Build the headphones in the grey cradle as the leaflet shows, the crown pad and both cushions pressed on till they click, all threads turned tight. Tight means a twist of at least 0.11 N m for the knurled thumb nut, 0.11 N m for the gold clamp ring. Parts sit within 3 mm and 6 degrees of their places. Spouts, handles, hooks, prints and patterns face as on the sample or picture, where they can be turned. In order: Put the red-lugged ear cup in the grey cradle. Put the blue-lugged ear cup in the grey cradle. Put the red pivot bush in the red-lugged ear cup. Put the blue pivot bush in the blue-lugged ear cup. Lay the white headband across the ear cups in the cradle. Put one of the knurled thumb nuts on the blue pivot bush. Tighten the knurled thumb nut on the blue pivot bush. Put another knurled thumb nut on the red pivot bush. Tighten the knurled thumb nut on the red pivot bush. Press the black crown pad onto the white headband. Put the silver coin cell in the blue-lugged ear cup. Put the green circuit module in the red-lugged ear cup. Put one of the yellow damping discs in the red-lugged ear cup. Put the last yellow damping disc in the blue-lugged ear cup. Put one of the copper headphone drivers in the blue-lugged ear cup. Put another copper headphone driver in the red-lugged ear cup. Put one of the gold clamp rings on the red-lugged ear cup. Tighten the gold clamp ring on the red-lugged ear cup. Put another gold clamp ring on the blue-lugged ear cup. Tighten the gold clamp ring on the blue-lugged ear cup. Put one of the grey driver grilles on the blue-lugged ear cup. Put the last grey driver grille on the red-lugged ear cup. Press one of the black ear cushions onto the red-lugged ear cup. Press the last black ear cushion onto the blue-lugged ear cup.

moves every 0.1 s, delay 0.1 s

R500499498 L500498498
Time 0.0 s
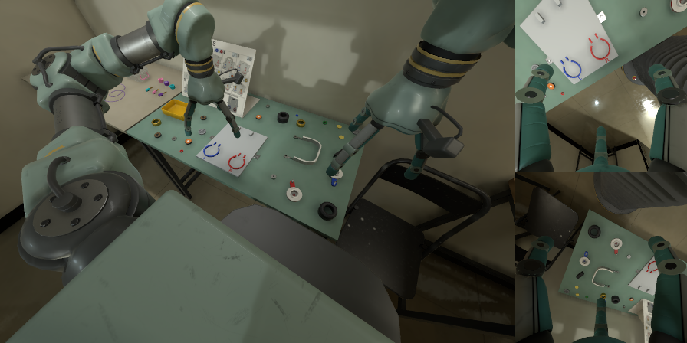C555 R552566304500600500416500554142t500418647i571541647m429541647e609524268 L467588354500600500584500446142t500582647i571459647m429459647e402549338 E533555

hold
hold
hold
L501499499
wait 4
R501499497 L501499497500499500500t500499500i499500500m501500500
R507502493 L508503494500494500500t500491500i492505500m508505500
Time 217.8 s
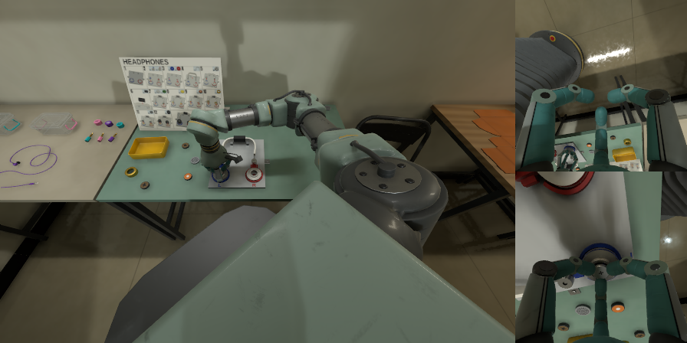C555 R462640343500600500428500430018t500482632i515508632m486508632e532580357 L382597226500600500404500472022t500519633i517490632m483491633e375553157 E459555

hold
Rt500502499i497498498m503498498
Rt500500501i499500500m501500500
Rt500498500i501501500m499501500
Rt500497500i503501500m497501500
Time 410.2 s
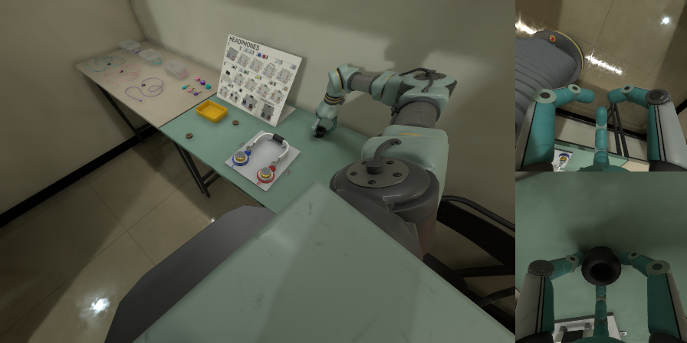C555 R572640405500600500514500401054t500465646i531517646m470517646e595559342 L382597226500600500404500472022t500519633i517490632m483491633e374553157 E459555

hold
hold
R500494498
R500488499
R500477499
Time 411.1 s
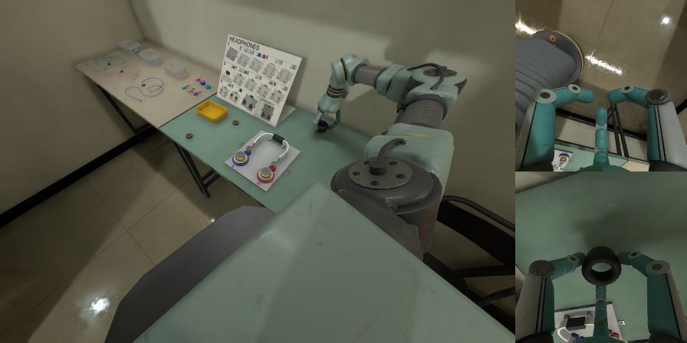C555 R572630405500600500514500401054t500466647i531518647m470517646e597556340 L382597226500600500404500472022t500519633i517490632m483491633e374553157 E459555

R473445486500490500500
R457460479500489500500i498498499m501500500
R443475472500488500500
R433490468500487500500e488502511
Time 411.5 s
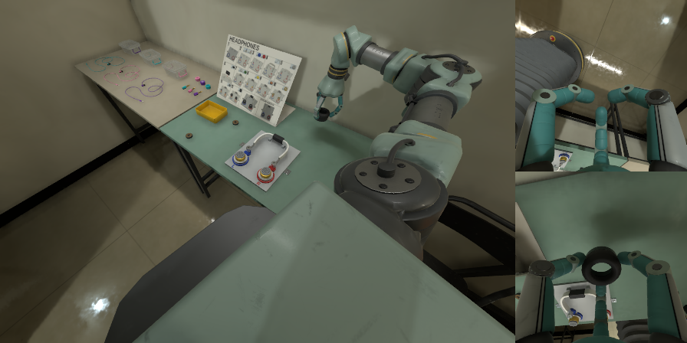C555 R565612401500600500525500403054t500466647i531518647m470517646e598552339 L382597226500600500404500472022t500519633i517490632m483491633e374553158 E459555

R429498466499486500500e483504515
R429502465499486500500e477505519
R430504465499486500500
R430503465500486501500
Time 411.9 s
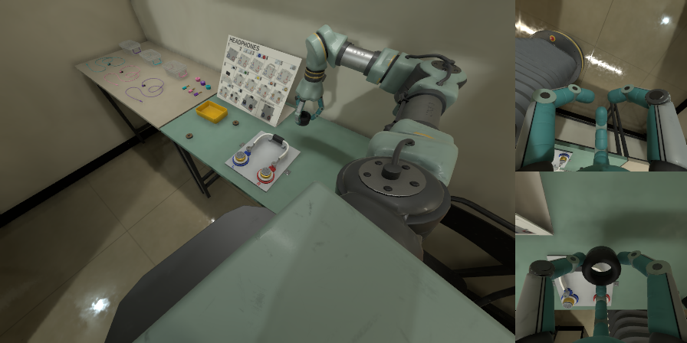C555 R542610390501600500540500408054t500466647i531517646m470517647e593554343 L382597226500600500404500472022t500519633i517490632m483491633e375553157 E459555

R429503465500486501500
R429503465500486501500
R429504465500486500500
R429504466500486500500
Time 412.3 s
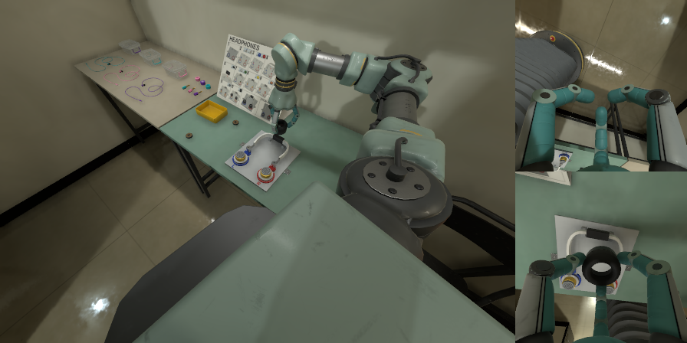C555 R517611379501600500554500416054t500466647i531517646m470518647e582557351 L382597226500600500404500472022t500519633i517490632m483491633e375553157 E459555

R430504466499487500500
R434503467499488501500i498500499m502498499
R440503470500489501500
R453502476500490501500
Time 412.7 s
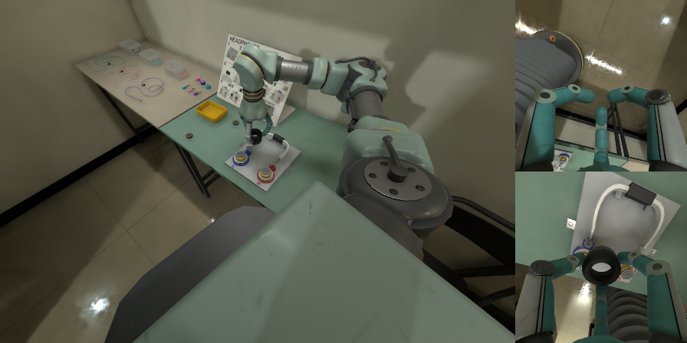C555 R494613367501600500567499426054t500466647i531517646m470517647e563560358 L382597226500600500404500472022t500519633i517490632m483491633e375553157 E459555

R466501483500491501500
R482499490
hold
R499499499500499500500
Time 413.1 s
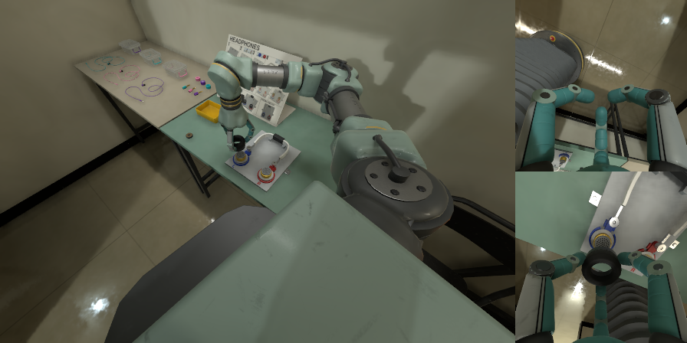C555 R480614361500600500574500433054t500466647i530518646m470517646e550562361 L383597225500600500404500472022t500519633i517490632m483491633e375553157 E459555

hold
hold
B500500499
B501504492
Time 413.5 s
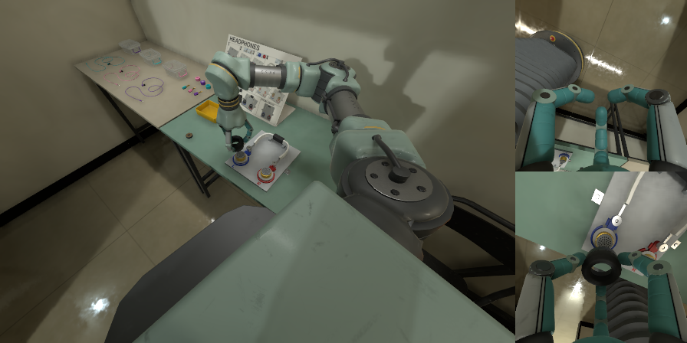C555 R479614361500600500575500434054t500466647i530518646m470517646e549562361 L382597225500600500404500472022t500519633i517490632m483491633e375553157 E459555

Ri498498500m501500500 B502512479
B504521464
B506529450
B508535439
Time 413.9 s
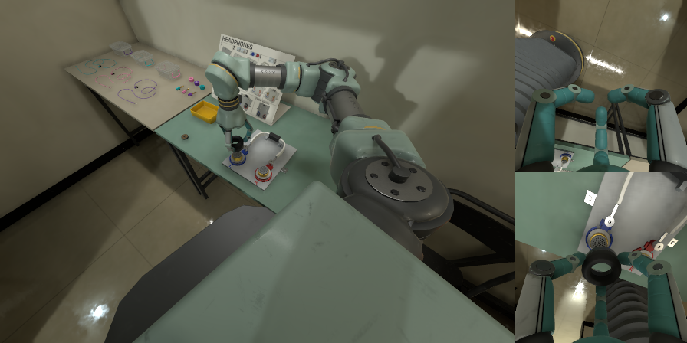C555 R479614360500600499575500434054t500466647i531518646m470517646e548562360 L382596225500600500404500472022t500519633i517490632m483491633e374553156 E459555

B509540430
B510542425
B510543423
B510542425
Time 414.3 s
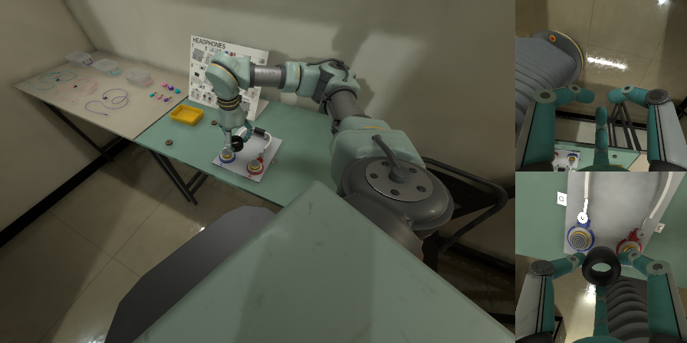C555 R479614361500600500575500434054t500466647i531518646m469517646e549562361 L382597226500600500404500472022t500519633i517490632m483491633e375553158 E459555

B509539430
B508534439
B507528450
B505520464
